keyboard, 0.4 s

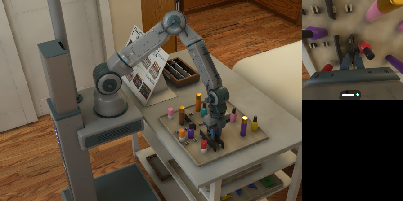R 231 1125 1257, -1 100 0, 90 0 44, 18. Camera 1161, -3 59 81, 100 5 0

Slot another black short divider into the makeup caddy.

> f1 x18
